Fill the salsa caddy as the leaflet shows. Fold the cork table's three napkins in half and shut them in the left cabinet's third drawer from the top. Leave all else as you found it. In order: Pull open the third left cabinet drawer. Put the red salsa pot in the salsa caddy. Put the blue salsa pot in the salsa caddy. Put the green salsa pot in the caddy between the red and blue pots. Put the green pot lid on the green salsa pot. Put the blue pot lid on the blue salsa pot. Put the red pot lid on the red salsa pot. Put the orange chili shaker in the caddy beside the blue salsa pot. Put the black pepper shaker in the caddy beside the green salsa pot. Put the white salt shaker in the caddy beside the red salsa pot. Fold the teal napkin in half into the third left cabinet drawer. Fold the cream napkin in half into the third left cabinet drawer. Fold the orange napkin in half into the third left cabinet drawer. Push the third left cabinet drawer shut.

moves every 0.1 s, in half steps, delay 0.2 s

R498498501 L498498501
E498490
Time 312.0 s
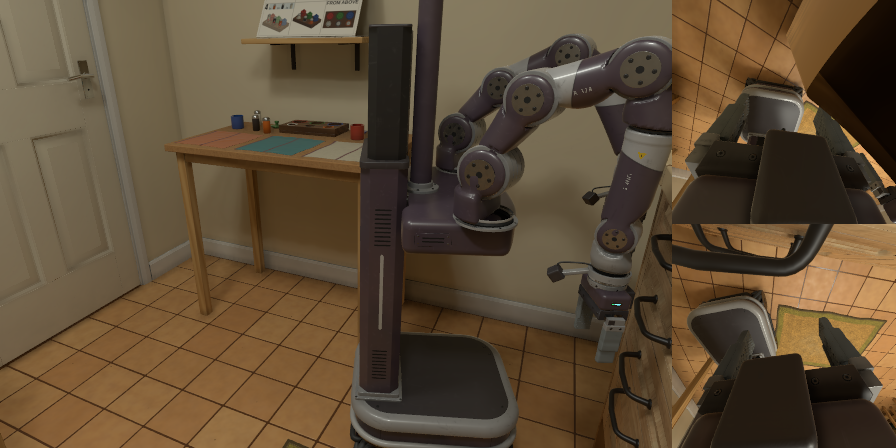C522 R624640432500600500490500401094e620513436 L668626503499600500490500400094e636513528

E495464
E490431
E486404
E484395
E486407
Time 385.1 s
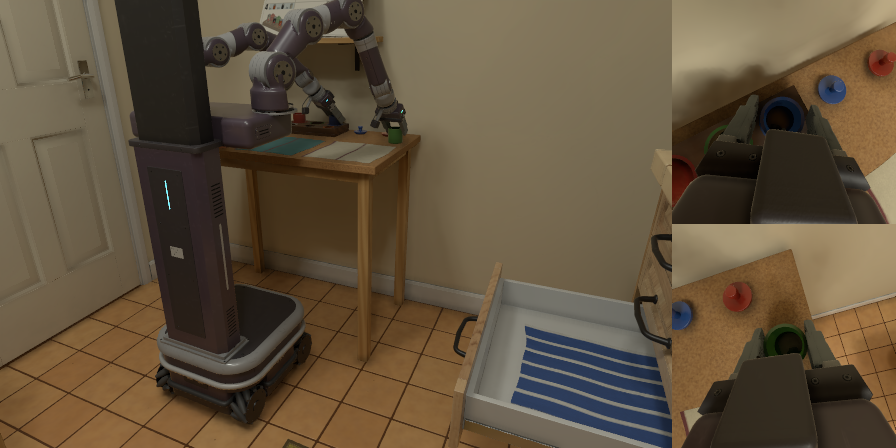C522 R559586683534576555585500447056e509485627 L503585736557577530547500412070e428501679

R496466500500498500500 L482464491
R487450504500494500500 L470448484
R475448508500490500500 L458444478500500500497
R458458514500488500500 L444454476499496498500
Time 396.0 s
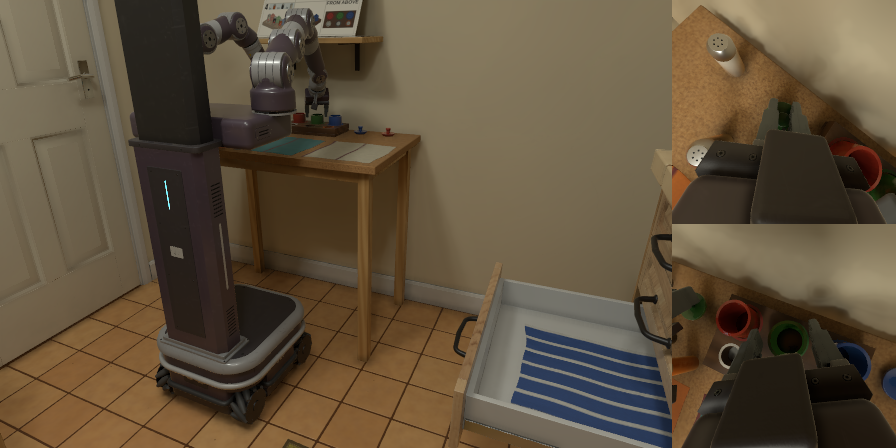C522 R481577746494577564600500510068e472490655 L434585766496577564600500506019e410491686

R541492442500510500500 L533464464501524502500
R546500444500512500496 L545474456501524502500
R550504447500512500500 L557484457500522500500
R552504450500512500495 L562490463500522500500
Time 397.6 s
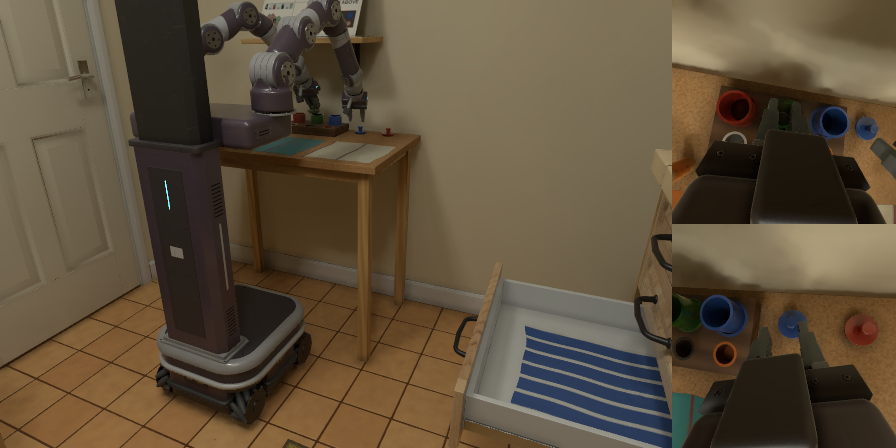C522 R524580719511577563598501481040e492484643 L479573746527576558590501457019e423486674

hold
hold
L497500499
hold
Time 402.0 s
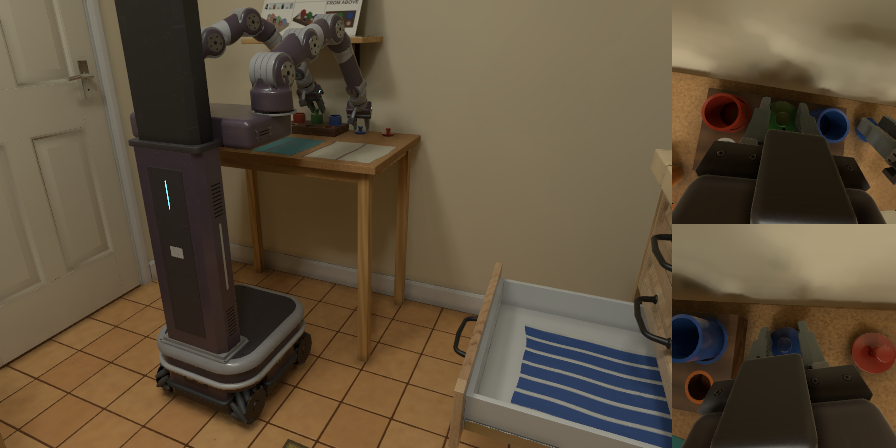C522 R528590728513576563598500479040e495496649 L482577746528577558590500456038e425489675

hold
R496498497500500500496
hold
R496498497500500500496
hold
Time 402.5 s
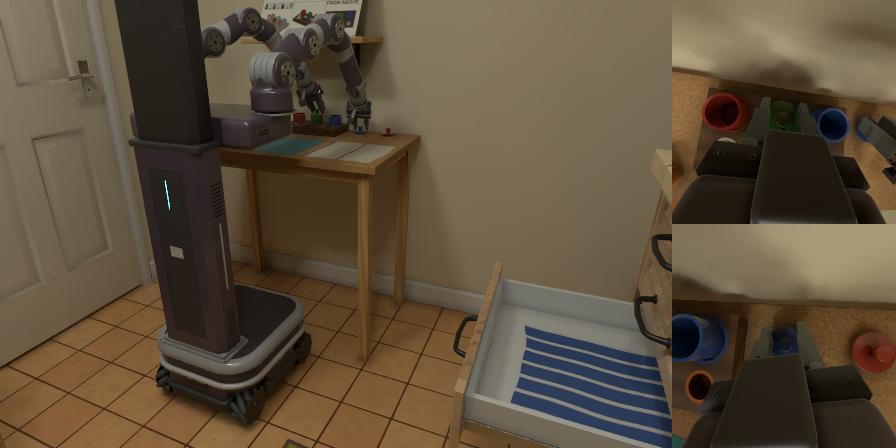C522 R528590728513576563598500479036e495496649 L482577746528577558590500456038e425489675

R497498499500500500496
hold
R498498496499500498496
R498498496
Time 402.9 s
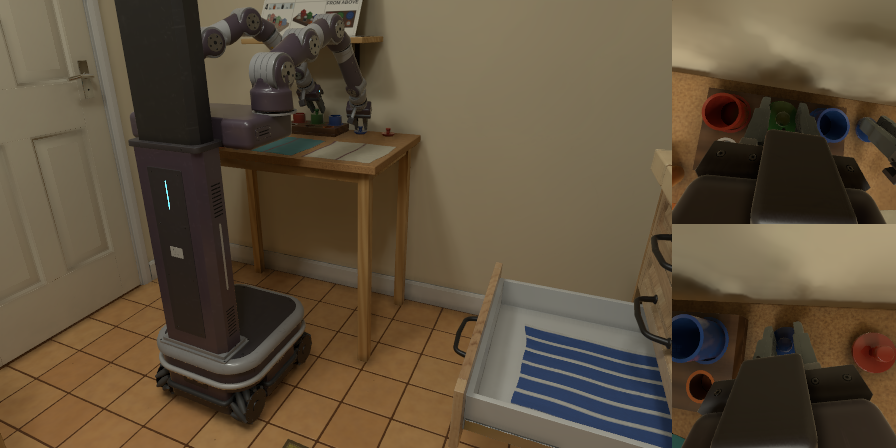C522 R528590728513576563598501479028e495496649 L482577746528577558590500456038e425489675

R496498497500500500496
hold
R497498499500500500496
hold
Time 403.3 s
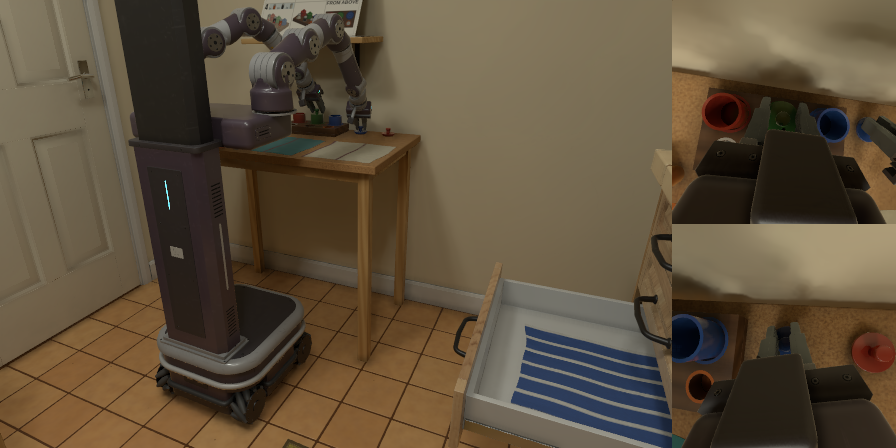C522 R528590728513577563598500479020e495496649 L482577746528577558590500456038e425489675

R496498497500500500496
hold
hold
R498488496 L494484492
R498476496500498500500 L489468483
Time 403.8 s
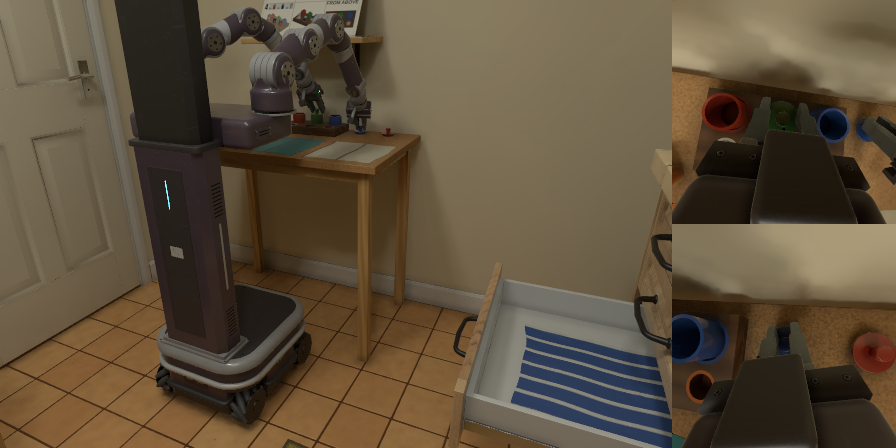C522 R528590728513577563598500479019e495496649 L482577746528577558590500456038e425489675

R496462495 L483454470
R495454494 L477452462500500500504
R494452492500498500500 L464468458500498500500
R491454491500496500500 L450488456500496500503
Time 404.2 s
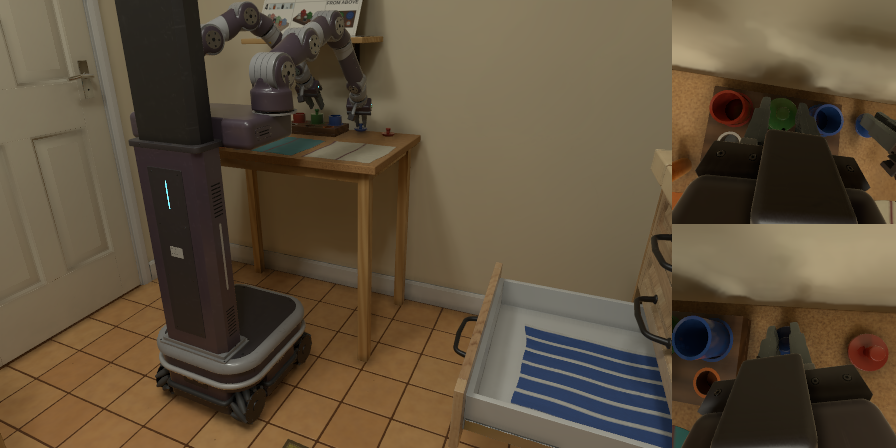C522 R528585728512577563598500480019e494493648 L480571743528577558590500456038e423484672

R481462489500496500500 L438502464500496500500
R469464491500496500500 L431506472500496500503
R460472495499496498500 L427508478
R454478498500496500500 L426508480498496501503
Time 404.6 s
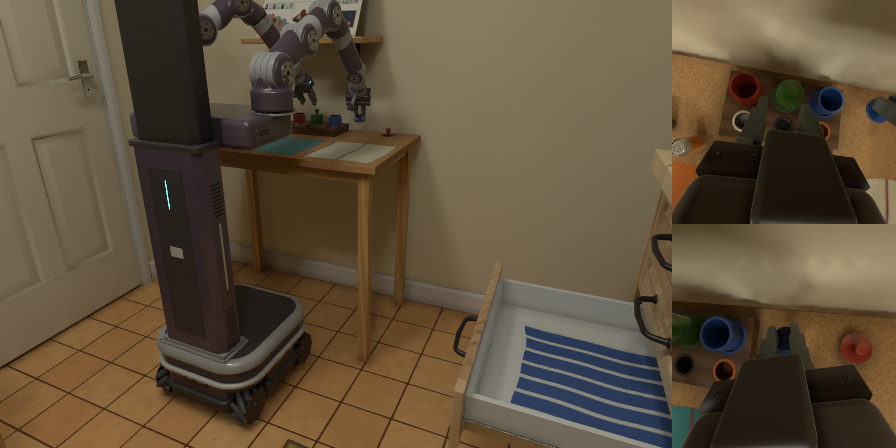C522 R526576726511577563598500482019e492485645 L471567735527576559590500457045e418474667

R453486503500496500500 L425510483498496501500
R453492509500494500500 L426510485500494500500
R455496517500492500500 L424512486500492500500
R457496521500492500500 L425514488500490500503
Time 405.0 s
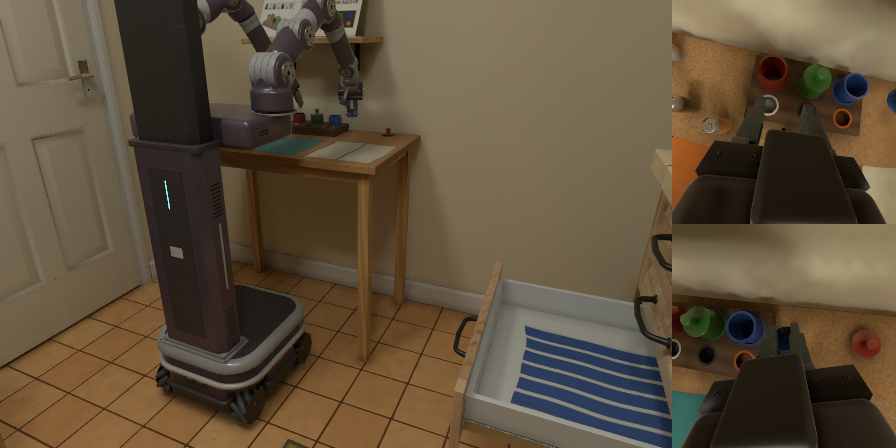C522 R517571726510577563599500485019e488480644 L456568731526576559591500460051e410471665

R459498525500492500500 L426516489500490500500
R462498527500492500500 L427516491498490501500
R466498530500492500500 L428520495498490501500
R468498531502492499500 L432520497500490500500
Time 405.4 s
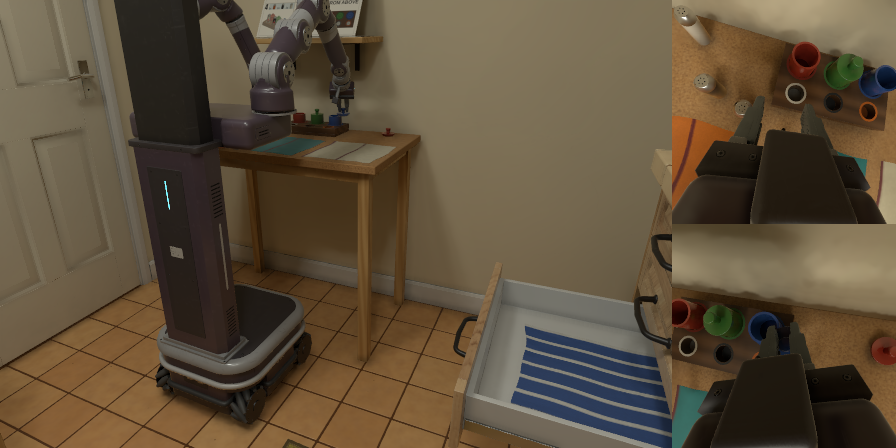C522 R508571731506577564600500490019e483481646 L441571729523576561594499465054e402470662

R475500526502494499500 L444516498501490502500
R482496518501496502500 L462510499501494502503
R493496508 L479506499
R498498501 L493500499
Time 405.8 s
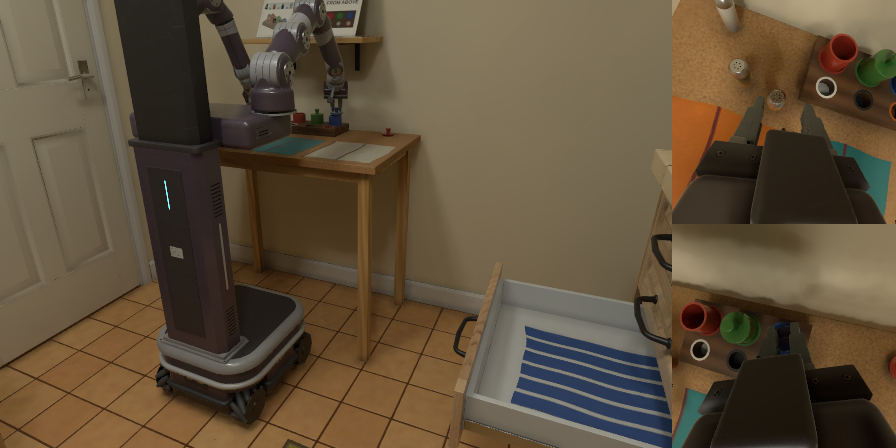C522 R502571737503577564600499496019e481484649 L427575728519576562596499472054e396472662

hold
hold
hold
hold
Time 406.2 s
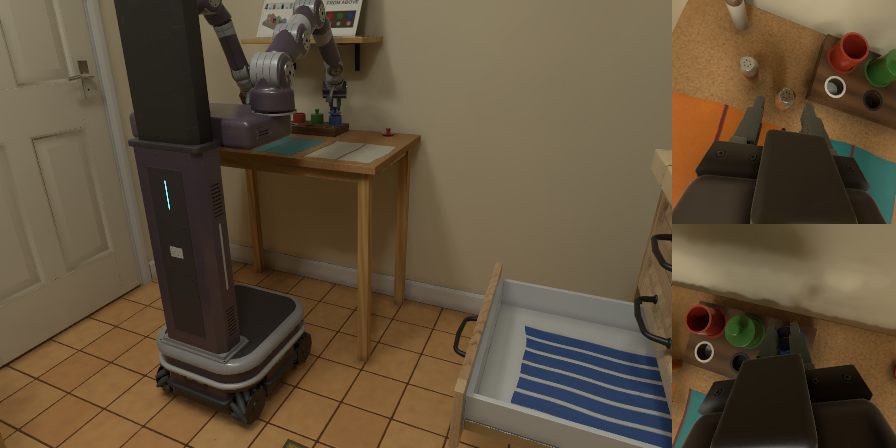C522 R501571739502577564600500497019e480484650 L425576728518576562596500473056e395472662

hold
hold
hold
L502498499
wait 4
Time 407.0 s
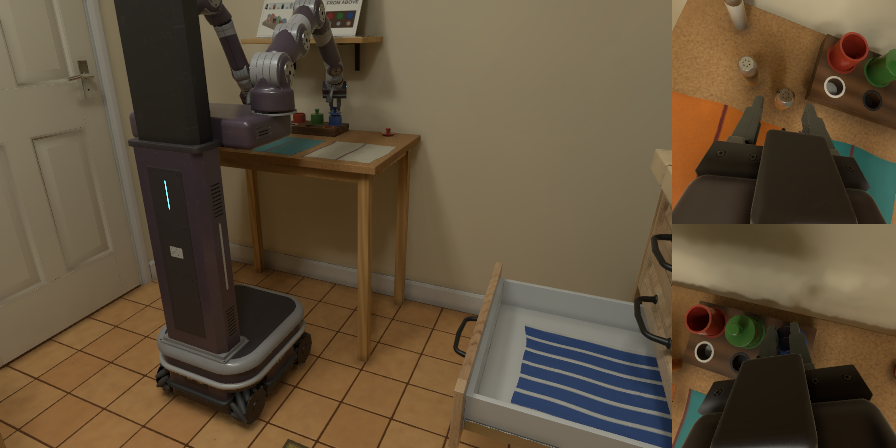C522 R501571739502577564600500496019e480484650 L425576728518576562596500473057e396472662

R499500498
R500500500
R500500500
R500502500
R499504498
R498506496
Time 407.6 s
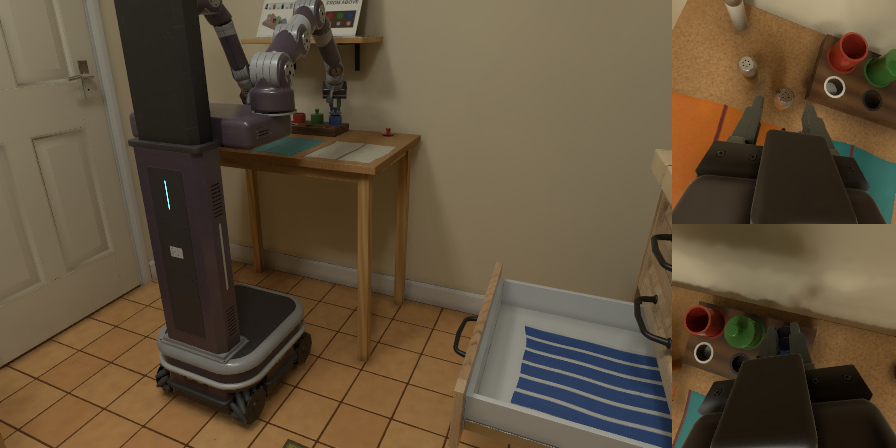C522 R501572739502577564600500496019e481485650 L425576728518576562596500473057e396472662

R498506496
R499508498
R499506498
R499506498
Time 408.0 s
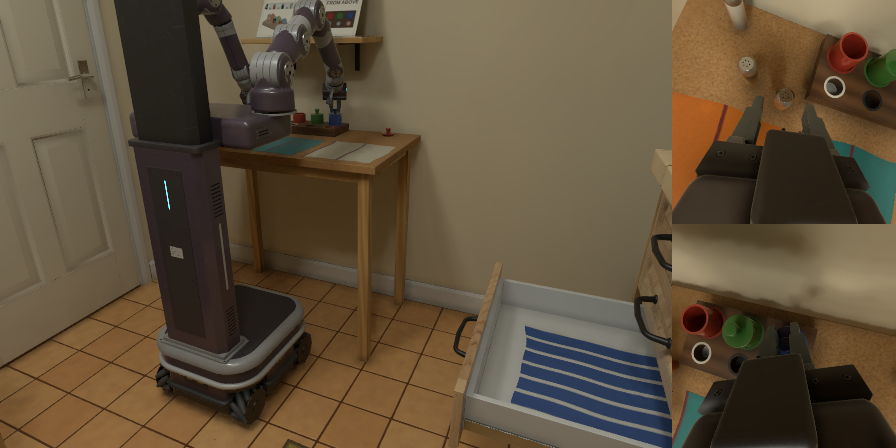C522 R501573739502577564600500497019e481486651 L425576728518576562596500473057e396472662

R500506496
R498498496
hold
R499498498
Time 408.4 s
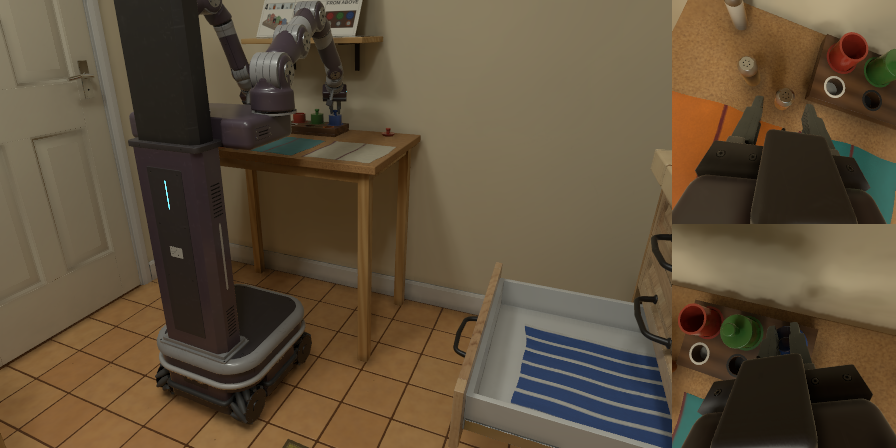C522 R501574739502576564600500496019e481487651 L425576728518576562596500473057e396472662

hold
hold
hold
R501498497500500500519
hold
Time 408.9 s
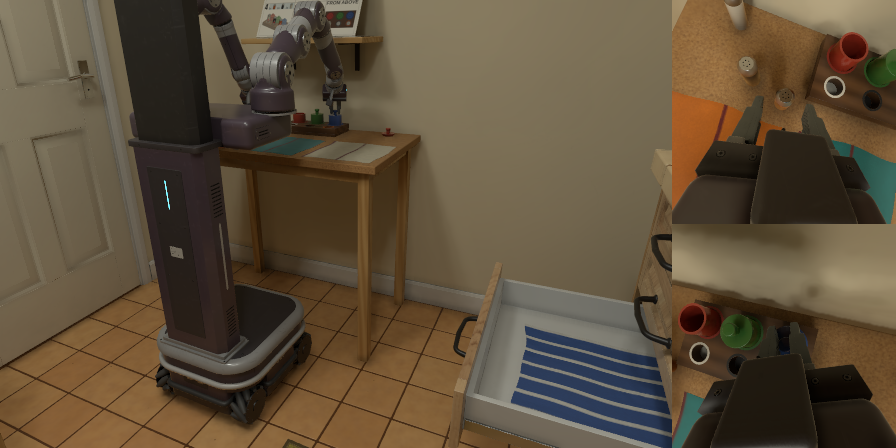C522 R501574739502577564600500496019e481487651 L425576728518576562596500473057e396472662

hold
hold
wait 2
R497484488 L500500500
R496470478502500499500 L502504504
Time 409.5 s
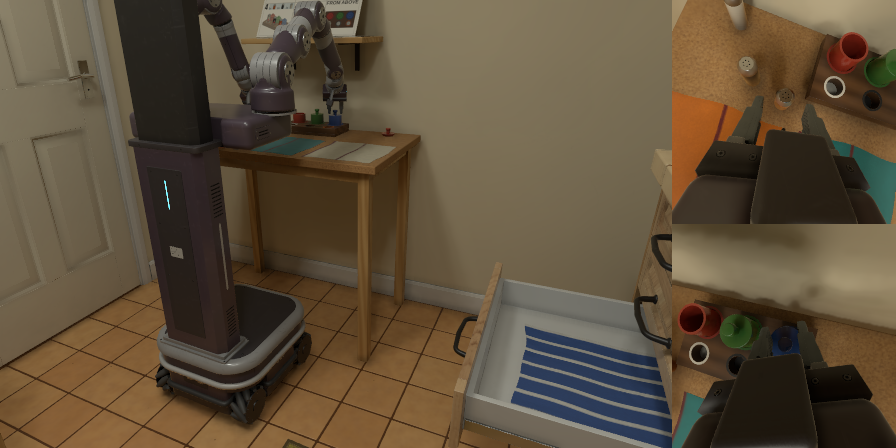C522 R501574739502577564600500496038e481487651 L425576728518576562596500473057e396472662

R500462462502502499500 L501506506
R509464451500504500500 L501510506
R526482443500508500500 L501510506
R541500442500512500500 L503510507
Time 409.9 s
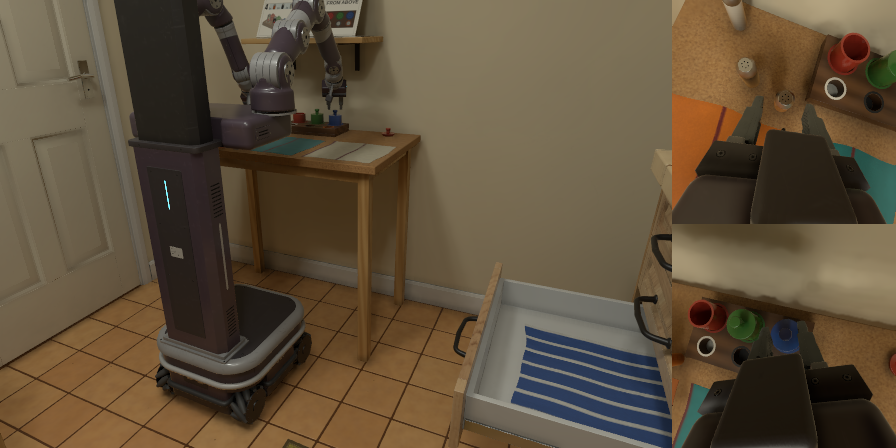C522 R501568734503576565600500495038e480481648 L426578730518576562596500473057e396473663

R552512446500514500500 L503510507
R556514451499514498500 L503510510
R559514456499512498500 L502508508
R562514459500512500500 L502510508
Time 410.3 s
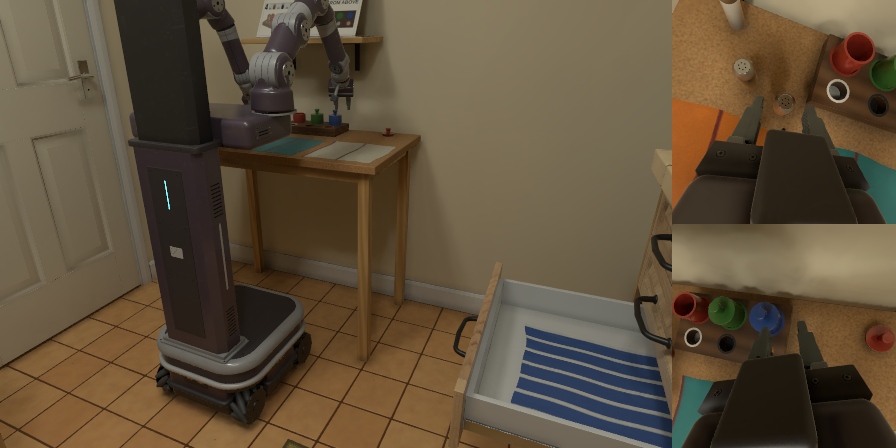C522 R510569723508576564599500487038e483475642 L426580732518576562596500473057e397475665

R564514462500512500500 L502510508
R566514466499514498500 L502510508
R566516470499514498500 L502508508
R566516475500512500500 L502508508
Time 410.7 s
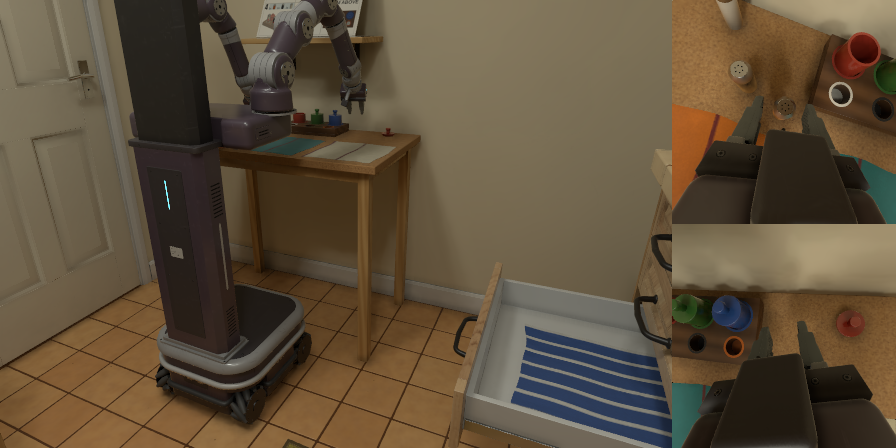C522 R525572714515576563597500477038e491477638 L427583734518576562596500473057e398478668

R567516478502512499500 L502510508
R568516480502512499503 L502510508
R570518484500512500500 L502510508
R568516489500512500500 L502510508
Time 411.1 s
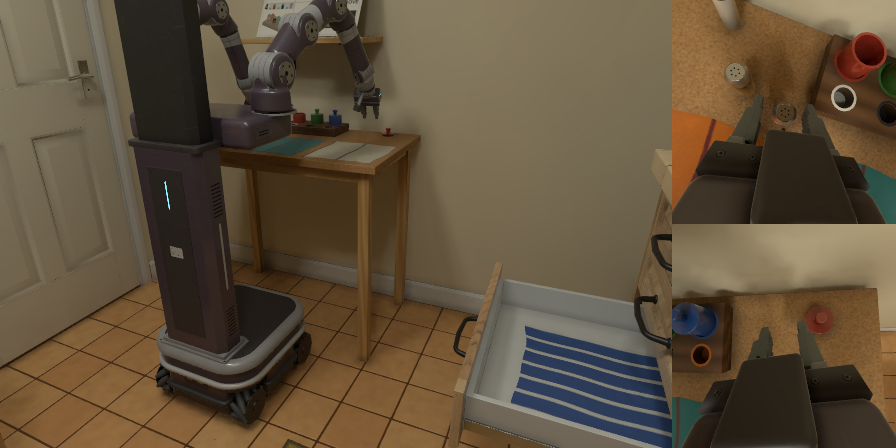C522 R538576709520576562595500470039e497480637 L428585736518576562596500473057e399480669

R555514493499510498500 L502506508
R538508495499506498500 L500504504498500501500
R519502498
hold
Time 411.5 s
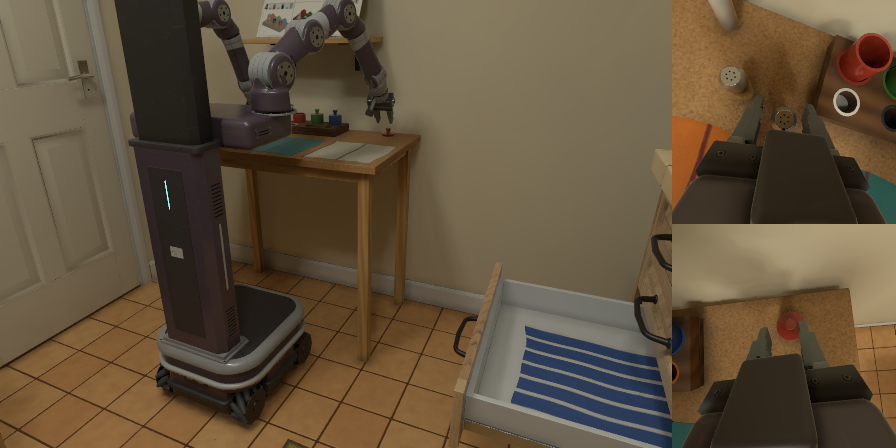C522 R551580707524576560593500463041e503486637 L428587738518576562596500473057e399482671

hold
hold
R499502503
R501508506500502500500
R503516510
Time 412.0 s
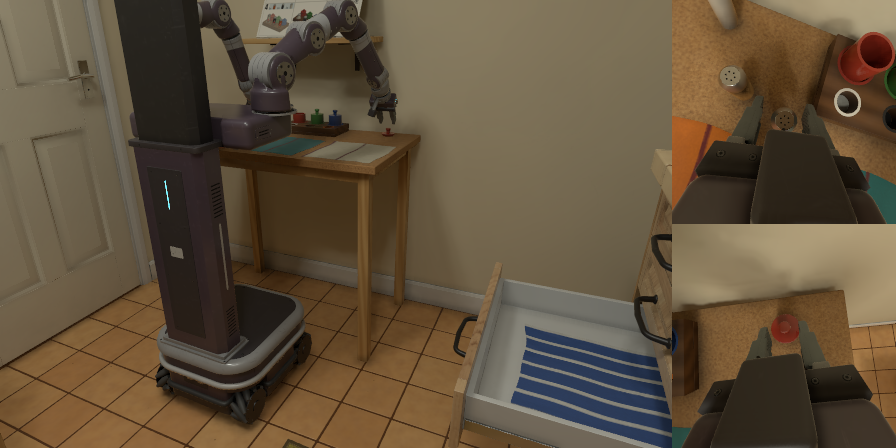C522 R553580707525576560593499462041e505487637 L428587738517577562596500473057e400483672

R504520513
R505520515
R505522515
R505520515501500502500
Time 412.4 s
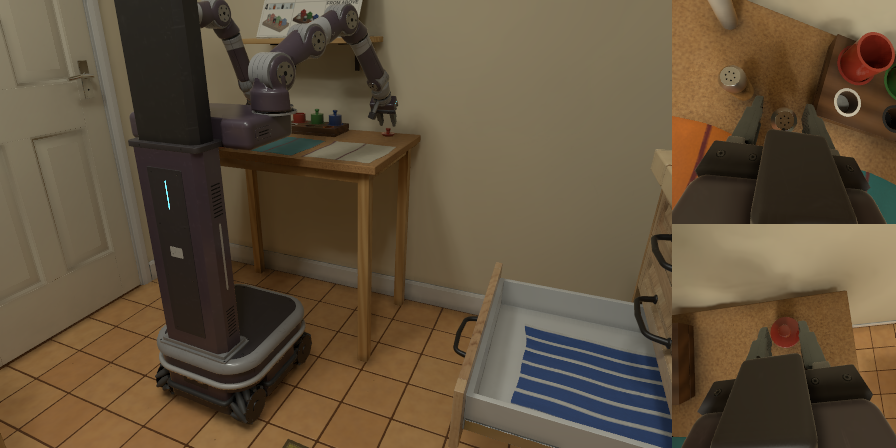C522 R554583710525576559592499461041e505491638 L428587738517577562596500473057e400483672

R504520513
R505516511
R503510507
hold
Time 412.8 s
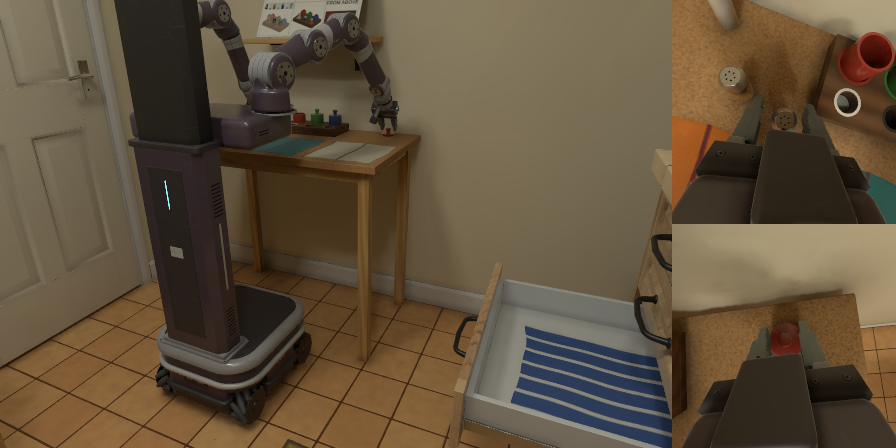C522 R555588713524577559592500461041e507497641 L428587738517577562596500473057e400483672

hold
hold
R497498499500502500496 L497498499502500499496
hold
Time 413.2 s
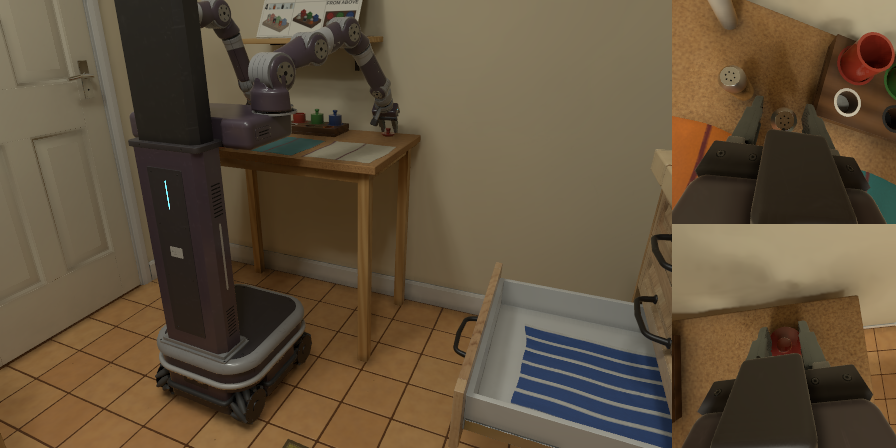C522 R556590714525576560592500461041e507499641 L428587738517577562596500473057e400482672

R496498497500500500496 L497498499500500500496
R498498496
R499498498500500500496 L499500498500500500496
hold
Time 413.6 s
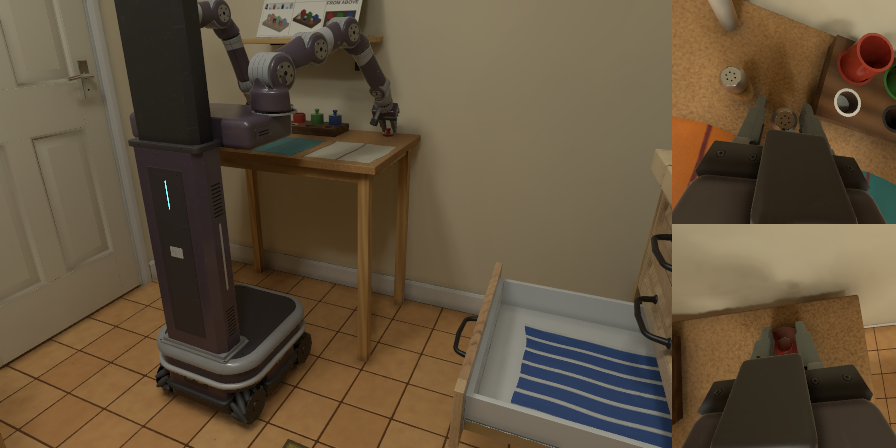C522 R556590715525577559592500461033e507499641 L428587738518576562596500473049e400483672

R497498499500500500496 L499498498500500500496
hold
R496498497502500499496 L497498499500500500496
hold
